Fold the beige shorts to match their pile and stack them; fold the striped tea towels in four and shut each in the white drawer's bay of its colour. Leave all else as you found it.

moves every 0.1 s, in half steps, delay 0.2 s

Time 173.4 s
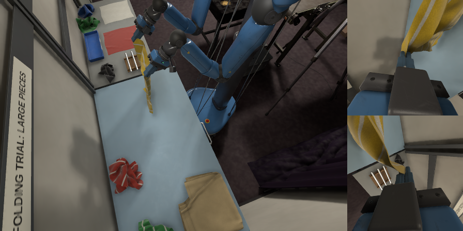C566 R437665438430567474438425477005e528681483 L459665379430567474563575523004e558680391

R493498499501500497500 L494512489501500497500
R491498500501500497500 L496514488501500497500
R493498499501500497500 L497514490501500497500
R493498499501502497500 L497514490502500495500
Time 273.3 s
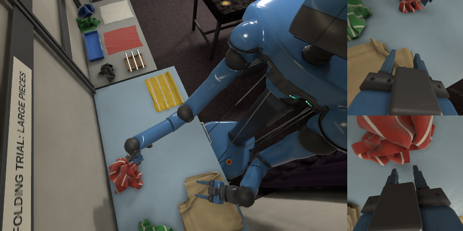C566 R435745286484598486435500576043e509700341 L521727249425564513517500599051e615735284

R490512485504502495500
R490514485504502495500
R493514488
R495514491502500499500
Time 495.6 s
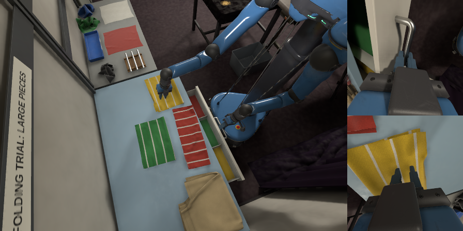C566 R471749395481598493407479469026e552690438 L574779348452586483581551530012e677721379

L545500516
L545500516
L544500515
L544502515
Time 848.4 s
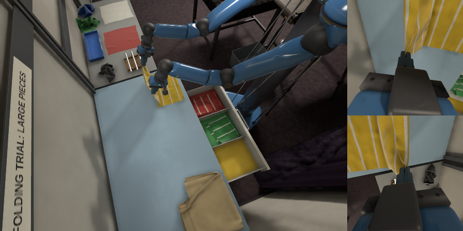C566 R439714437467591475420459457003e537669466 L460710381459591498589541518002e562674378

R495504498498502501500 L494504497501498502500
hold
hold
hold
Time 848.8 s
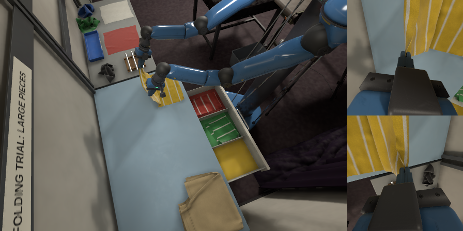C566 R435716435465590473419457460003e534666466 L455712380456590497588543521002e560672377

hold
hold
R505500502502498499500 L505498502499502498500
R511500503 L511498503
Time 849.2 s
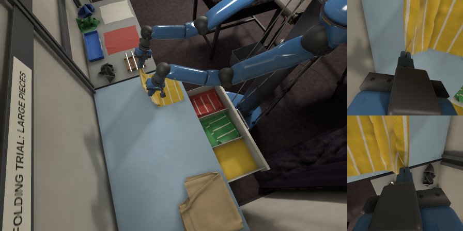C566 R435716435465590473419456461003e535666466 L455713380456590498588543521002e560672377

R516500505504496498500 L519500506500504496500
R524500507507494496500 L525502509499506494500
R531502511508492493500 L533506510498506492500
R536506512508492493500 L538508511497508490500
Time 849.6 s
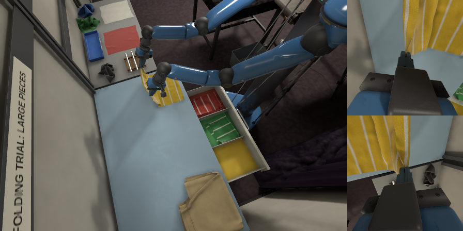C566 R437716436466590474419458458003e536667466 L458712380458591498589542519002e561673377

R540510515510490493500 L539510513498510488500
R542512514511488492500 L542516514497510486500
R542518514511488492500 L542520514495512487500
R539524513511488492500 L539526513495514487500
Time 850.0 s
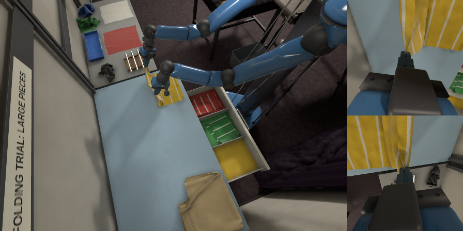C566 R445718439472594478421465450003e539672467 L465714383464593499593535513002e564676378

R536530512510486493500 L535532510498514488500
R533536511510486493500 L533538511498514488500
R533540511510486493500 L533544511496514488500
R533542511510486493500 L532544512496514488500
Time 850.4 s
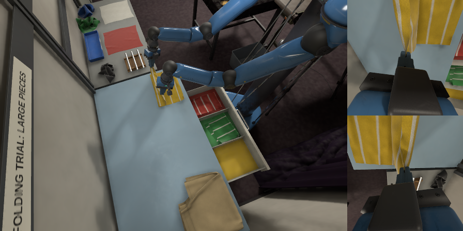C566 R454723442479596484424474440003e543677467 L474720386474596499596526502002e567679379

R533540511510486493500 L533542511499514489500
R536538512510486493500 L533540511499512489500
R536536512508486493500 L533538511499512489500
R533536511507488492500 L533538511499514489500
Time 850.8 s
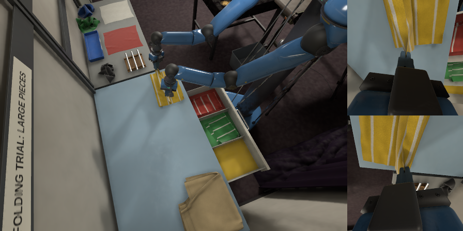C566 R461732445486598489430482431003e547680467 L481730389482598500598518491002e570682380

R533534511507488492500 L535540510499514489500
R533534511508486493500 L533538511500512491500
R534534513506486494500 L533536511500512491500
R533530511503488494500 L533534511500512491500
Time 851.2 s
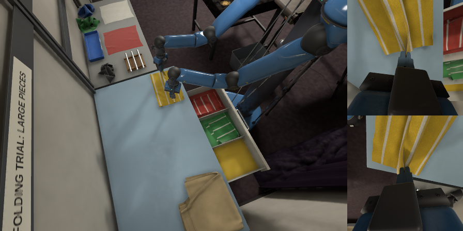C566 R468740448493600494437490423003e551684468 L489739391490600500598510481002e573684381

R533526511504490495500 L532530512499512494500
R531522511505490497500 L531526511500512496500
R528522510504490495500 L527522508500510496500
R523518508503490496500 L524520507500508496500
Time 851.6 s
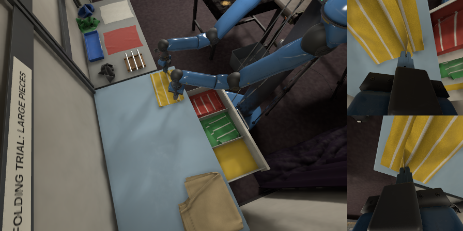C566 R476747450497600497444496417003e556687468 L496747394496600500596504472002e577687382

R520514507504492498500 L522516506500506496500
R516510505502494499500 L517512507499506498500
R513508502501496497500 L512506505499504498500
R508504502 L508504502499502498500
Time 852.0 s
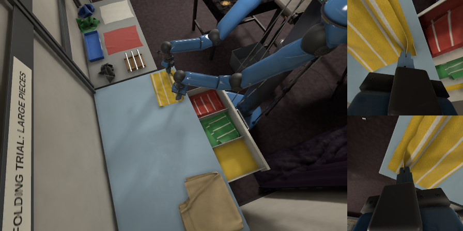C566 R481751452499600500450500413003e560690469 L501751396500600500594500466002e580689382

hold
hold
hold
R497494499499500503500 L497494499501500502500
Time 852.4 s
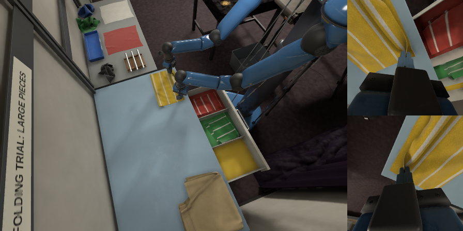C566 R483752453501600500451500413003e561691469 L503752397500600500593499464002e581690383

R495488498499502503500 L494488497502498504500
R489478497497504504500 L488478495500494504500
R483468493494508506500 L483468493501492506500
R476460490492510507500 L476458493503490510500
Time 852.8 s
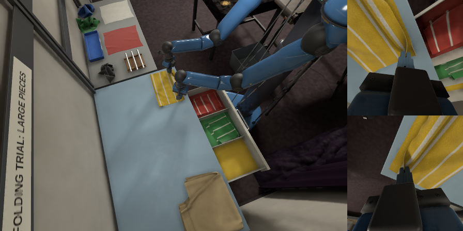C566 R481750452498600499450498413003e561691469 L501750396498600500594502466002e581690382

R471456488492512507500 L470454491501488511500
R466454487490514507500 L465452490502486512500
R461454487490516510500 L461450487503484514500
R458454486490516510500 L460450485501484515500
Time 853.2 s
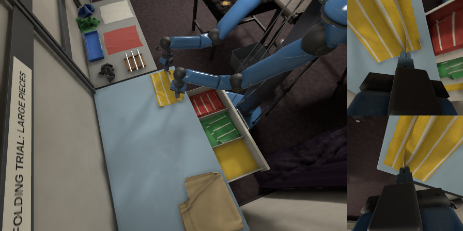C566 R476742450494600494443491418003e559689469 L496741394491600501596509474002e580689382

R457456484490518510500 L457452484501482515500
R456456485489518513500 L457454484501482515500
R456458485489518513500 L456452485501482515500
R455458484488518511500 L456454485501482515500
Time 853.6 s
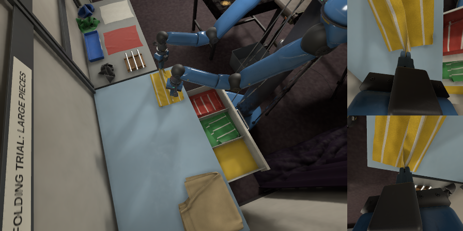C566 R467732447485598487434480427003e554686469 L487731391480598501597520487002e577687381

R455460484488518511500 L455456484502482517500
R453458485488518511500 L454454482502482517500
R452456483488516511500 L452452483502484517500
R449458482486514512500 L450456484502484517500
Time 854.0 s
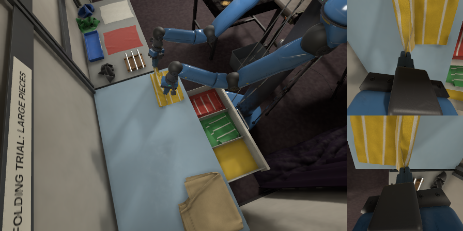C566 R457723443474595481427468439003e550683469 L477720387468595498595532500002e573684380

R449468482486514512500 L450466484502486517500
R448484483486516512500 L447480481503486519500
R447498481486514512500 L446496479505486518500
R446512479487512514500 L446510479503488519500
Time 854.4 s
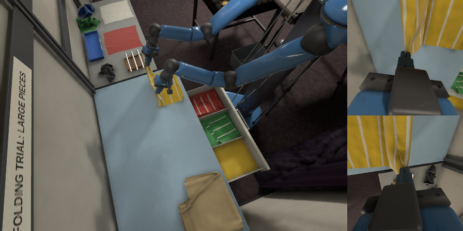C566 R445715439464590475424456452003e544678468 L465712383457590496589543512002e568680379

R446522479489510513500 L447520481502490517500
R452528483492508511500 L453526485500492513500
R461530487494506510500 L461530487499494512500
R472530490496504509500 L469528489499498510500
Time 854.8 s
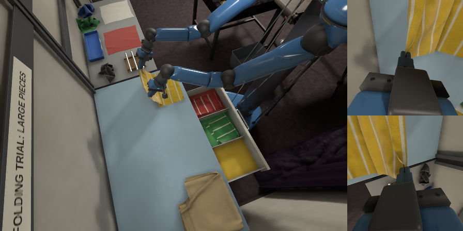C566 R433718434454584471424446463003e539672467 L453715379446584493582554521002e565677378

R477526492497502506500 L478526494498498508500
R485518494497500504500 L486518496
R494510497499500503500 L494512497499500503500
R497504499 L498506496
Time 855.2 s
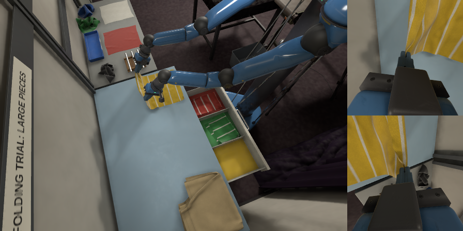C566 R427725432449580469426441467003e535666465 L447721377441581491578559522002e562673377

R500502500 L500502500
hold
hold
hold
R505500502 L505500502
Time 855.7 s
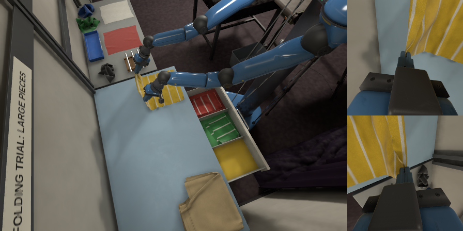C566 R426726432449580469427440467003e534664465 L446722376441580491577560522002e561673377

R511500503502498499500 L513500502501502497500
R520498507504498495500 L522500506499502494500
R528498510508496493500 L528500510497504490500
R536502512510494493500 L534502513498506488500
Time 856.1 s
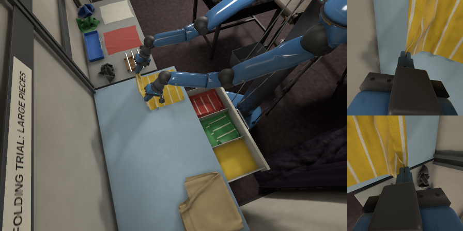C566 R428726432450581470427441465003e535666465 L448722377442581492578558521002e562674377

R540504515510494490500 L542506514499506485500
R543506516511492487500 L544508515498508483500
R543508516511490487500 L543508516498510483500
R542510514511490487500 L540512515497510481500
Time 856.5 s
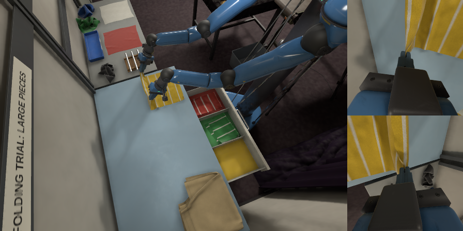C566 R436726436456586474425449458003e539672466 L456723380450586492585551517002e565677378

R539512513513490486500 L537514514497510481500
R535514510513488486500 L534516513499512482500
R535518510513488486500 L533520511499512482500
R535520510511488487500 L535522510499512482500
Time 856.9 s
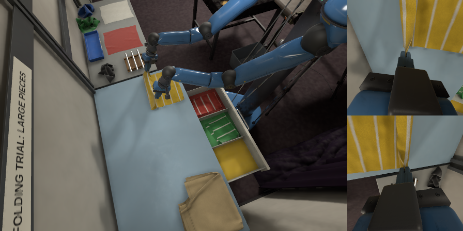C566 R446729439468593480424463446003e543676466 L466727383463593495592537507002e567679379

R536522512511486487500 L536524512500514484500
R536524512511486487500 L536526512500514484500
R536526512509486488500 L536530512500514484500
R539530513509486488500 L536534512499514485500
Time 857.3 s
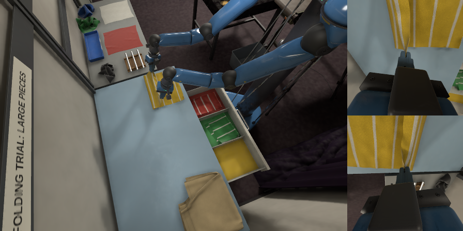C566 R452734442478596485427473437003e544677466 L472731386473596498596527499002e568679380

R539532513510484490500 L537534514499516485500
R536530512510484490500 L537534514499516485500
R536528512510486490500 L536534512500514487500
R538528511509486491500 L536530512499514489500
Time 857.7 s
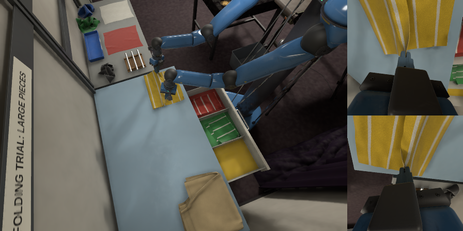C566 R461741445487599491433484428003e546679467 L480739389485599500598515487002e569681380

R536524512507486492500 L536528512499512489500
R533520511505488493500 L533524511500510491500
R529518512506490494500 L530520509498510492500
R525516509504492495500 L524516507499510494500
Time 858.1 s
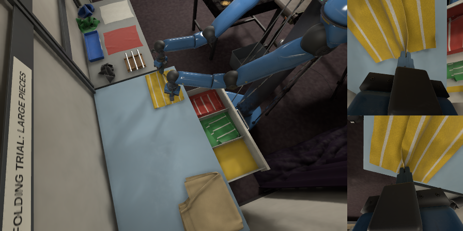C566 R469746447495600496440493420003e549682467 L488746392493600500597506478002e571683381

R520512507504494495500 L520514507500508496500
R512508505504496498500 L515510506500504496500
R508504502502498499500 L508504502
L503500501
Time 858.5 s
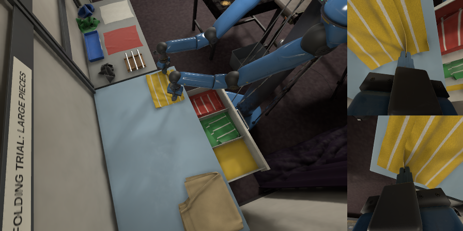C566 R473750449498600499445498417003e552685467 L493750393498600500596502471002e574684382

hold
hold
R503500501500498500500 L503500501500502500500
R505500502 L504502500
R508500502502498499500 L507502501499502498500
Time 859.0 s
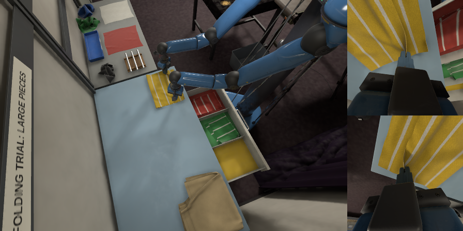C566 R474750449498600499445498416003e553685467 L494750394498600500596501471002e574685382

R511502503501496497500 L511502503499502498500
R511502503 L514502504500504500500
R512502505502496499500 L513502502502504499500
R512502505502496499500 L511504503501504497500
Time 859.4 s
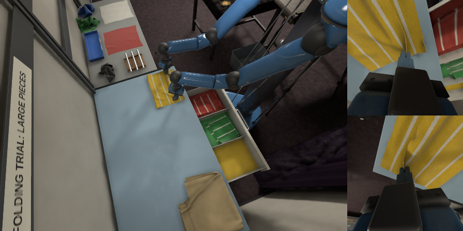C566 R476751450499600500447499415003e554686467 L496751394499600499595501469002e575685382

R514504504 L512504505
R514504504499496498500 L514504504500504500500
R512504505 L514504504500504500500
R512504505500498500500 L512504505
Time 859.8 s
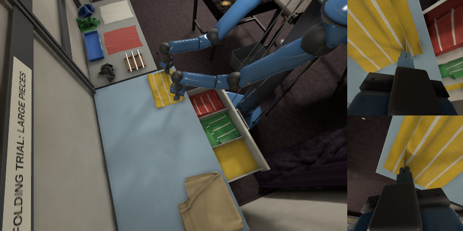C566 R479751451500600500449500414003e556688468 L498751395500600500594500467002e577687382

R512504505500498500500 L511504503500502500500
R511504503500496500500 L511504503
R508502502 L508502502500502500500
R507502501 L504500503500502500500
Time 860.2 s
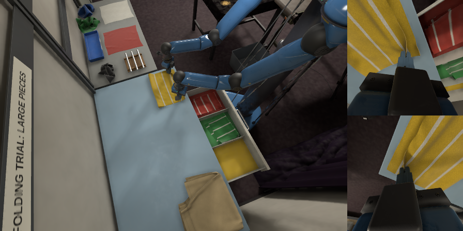C566 R481752452500600500451500413003e559690469 L501752396500600500594500465002e579689382

L503502501
hold
hold
hold
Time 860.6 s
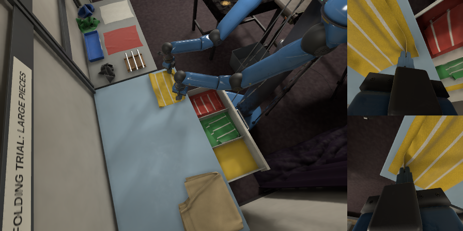C566 R482753452500600500452500412003e560690469 L502753396500600500593500464002e580689383

R501502502 L502500499
R502504504500500500521 L502502499500500500522
R502504504 L502504499
R501504502 L502504499
L502502499
hold
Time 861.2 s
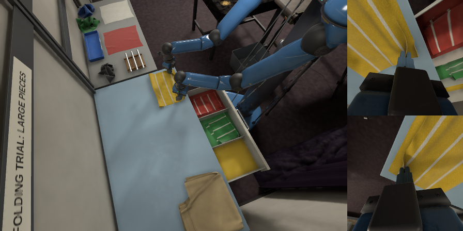C566 R483754453500600500452500413003e560691469 L502754396500600500593500464010e581690382

R503498501 L504500500
R505498504 L506500499
R506500511 L511500494
R510500518 L518498490
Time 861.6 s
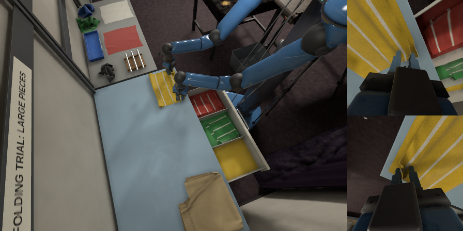C566 R483754453500600500452500412024e561691470 L503754396500600500593500464024e581690382

R513498520 L521498489
R513496520 L521496489
R510492518 L520492491
R508486514 L515486494
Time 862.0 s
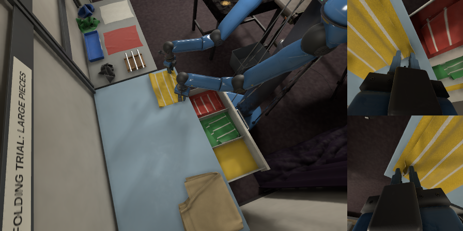C566 R485754456500600500452500412024e563692471 L506754394500600500593500464024e585692381

R507474510 L509474495
R506466506 L505466497
R501464502 L504464498
R500468500 L502468499
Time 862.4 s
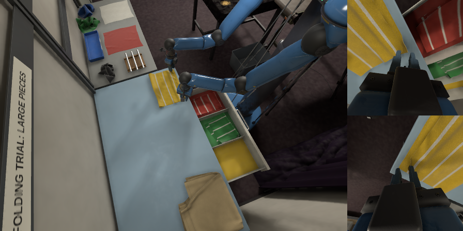C566 R486750460500600500452500413024e565694472 L509750393500600500593500464024e588694380

R500480500 L500480500
hold
hold
hold
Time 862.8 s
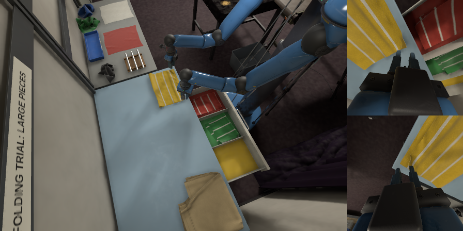C566 R487744460500600500452500412024e565694473 L510744392500600500593500464024e588694380

R500498500500506500503 L498498501500502500500
R500496500501514502504 L494496501500502500503
R500494500501522502500 L490494503499504503500
R502494499500530500506 L488494504499506503504
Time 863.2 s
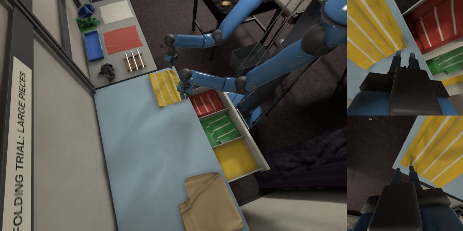C566 R487744460500600500449500414024e565693473 L509744392500600500593500463024e588694380

R502492499498534501500 L489492506
R500492500498534501500 L488492507498504501500
R500494500500536500500 L487492505499506503500
R499492498500536500504 L487492505499506503503
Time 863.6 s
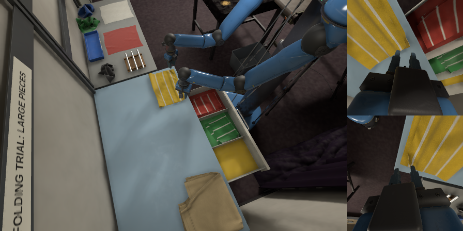C566 R487742460499600500430499428030e565694473 L507742393499600499592501460028e586693381

R501492497500536500500 L485492506501506502500
R502492499500536500500 L485492506501506502500
R502494499500536500500 L487492505498506501500
R500494500498536501504 L487492505498506501504
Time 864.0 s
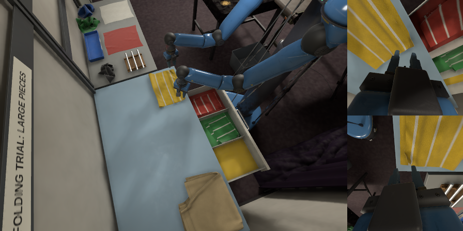C566 R487741460499600500413499450034e565694472 L503741395497600499590502456031e584691382

R500494500498536501500 L485492506499506503500
R502494499500536500500 L485492506499506503500
R501492497500536500500 L485492506499506503500
R501492497500536500504 L485492506501506502503
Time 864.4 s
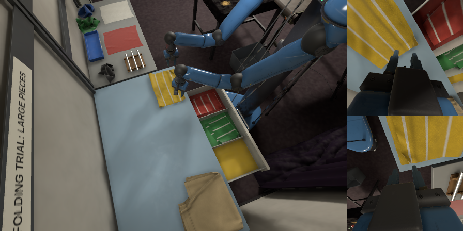C566 R487740459499600499403498477038e565694473 L500739396496600498588503452035e581690383

R500494500500536500500 L486492508500506500500
R500494500498534501500 L485492506498508501500
R500494500498534501500 L485492506498508501500
R502494499500536500504 L484492509499506503503
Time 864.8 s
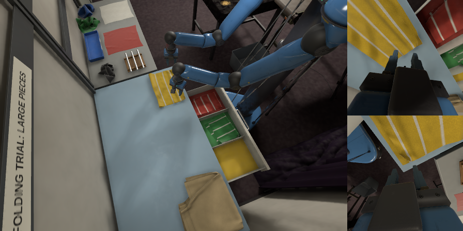C566 R487738459498600500400498505042e565694472 L497737397495600498585503447038e578688383

R501494497500536500500 L484494509499506503500
R501494497498536501500 L483494507500506500500
R501494497498536501500 L481492508500506500500
R500494500500536500504 L484492509499508503503
